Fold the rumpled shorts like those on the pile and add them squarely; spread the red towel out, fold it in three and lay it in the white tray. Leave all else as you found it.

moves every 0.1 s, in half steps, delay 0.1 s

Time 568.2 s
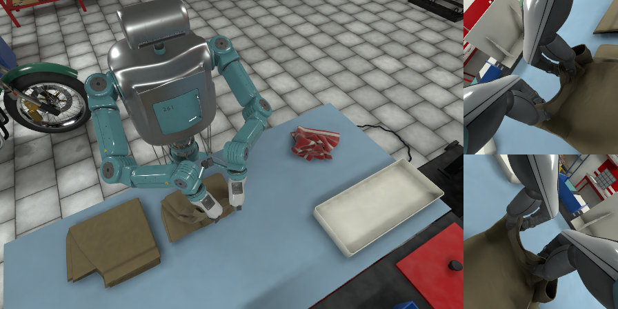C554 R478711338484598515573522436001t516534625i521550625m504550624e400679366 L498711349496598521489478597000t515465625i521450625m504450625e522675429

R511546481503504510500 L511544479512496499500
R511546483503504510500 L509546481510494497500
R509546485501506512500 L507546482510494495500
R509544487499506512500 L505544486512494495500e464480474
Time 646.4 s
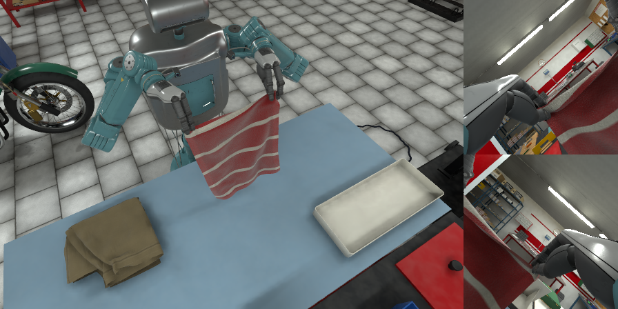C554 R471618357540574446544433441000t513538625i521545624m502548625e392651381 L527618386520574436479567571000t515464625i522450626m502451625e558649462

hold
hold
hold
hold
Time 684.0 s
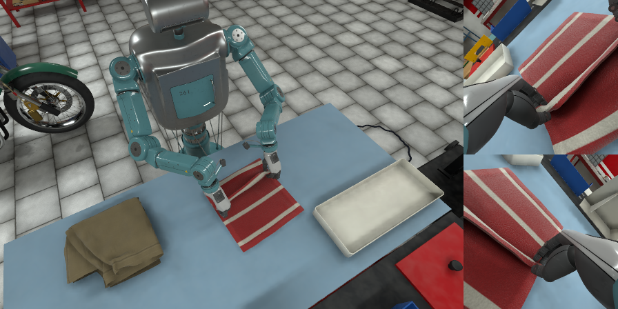C554 R485731354488598518556522420029t515526624i522569626m504569625e412690398 L534731393488598517446479582030t515476624i521432626m504430625e544696474

R502500496492500494500t500490500i499508499m500508500 L502500494492500494500t500509500i500490499m500492500
R502500496490500493500 L502498494492502494500t500502500i500498500
R504498496490500493500 L502498496492502496500
R504500496492500496500t500501500 L504500496490500495500
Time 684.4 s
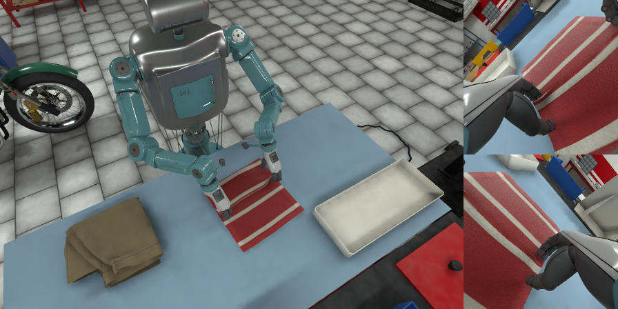C554 R485731353491599512557515419047t515516624i521578625m504577625e411691398 L535731391492599513446485583047t515485624i521422625m504423625e544696475

R502500494492502496500 L504500496490500493500e507500508
R502500494492502494500 L502500496492500494500
R502500496492500494500 L502498494492500496500
R504500496492500494500 L502500496492500496500
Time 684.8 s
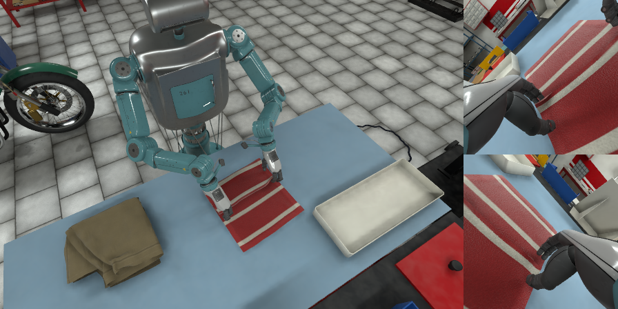C554 R486731352496600507557508418046t515516624i521578625m504577625e409693399 L536731390496600506446492584046t515484624i521423625m504423625e545697476

R504500496492500496500e488502499 L504500496490500493500
R504500496492500496500 L502500496492500496500
R502498496494500496500 L502498496496500498500
L500500498
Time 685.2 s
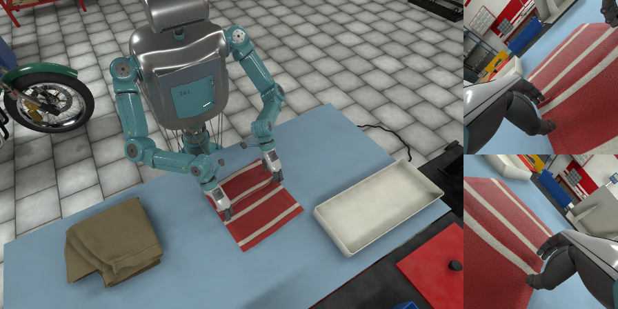C554 R487731351500600501557501418046t515516624i521578625m504577625e407694399 L537731389499600501446499584046t515484624i521423625m504423625e546698478

L500500500
hold
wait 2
R502484496 L504484494500502500500
R506468492502502502500 L511468487502502500500
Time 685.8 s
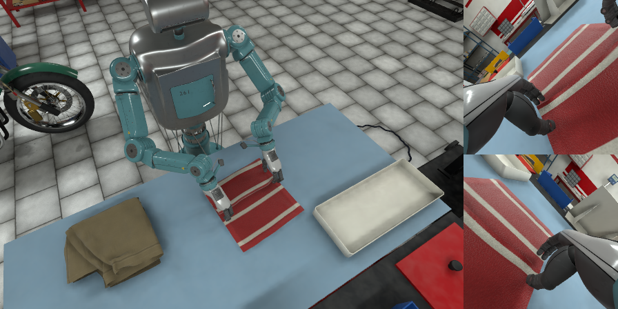C554 R487730351500600501557501418046t515516624i521578625m504577625e407694399 L537729389499600501446499584046t515484624i521423625m504423625e546697478

R511458491 L513460483502502500500
R509460491502502502500 L511460485502502502500
R509460491502502502500 L511458485502502502500
R508462493502502502500 L509462485502502500500
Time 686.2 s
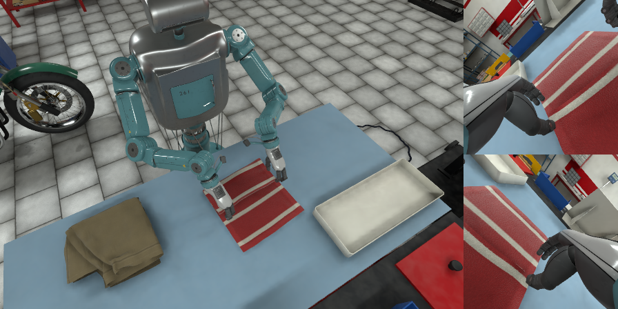C554 R489721349498600502555503417046t515516624i521578625m504577625e411689396 L539721385499600502447497585046t515484624i521423625m504423625e547693473

R506478494 L507476490502502500500
hold
R500500500
hold
B501500500
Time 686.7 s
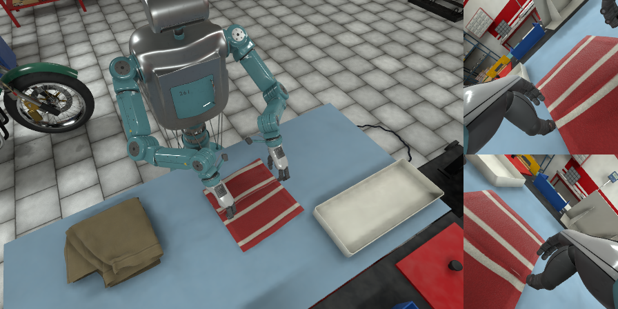C554 R490718348498600503555503417046t515516624i521578625m504577625e412687396 L540718384499600503448497585046t515484624i521423625m504423625e547691471

B509501500
B524501501
L502504496 B539502501
R502504494502500500500 B548502501
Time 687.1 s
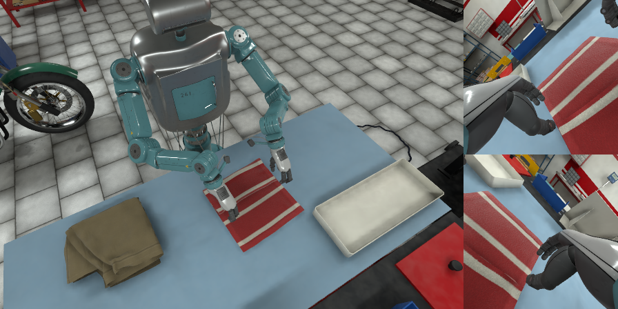C554 R493717343498600502555503417046t515516624i521578625m504577625e415687392 L544717379499600503448497585046t515484624i521423625m504423625e550691468

B548502501
B540502501
B526501501
hold
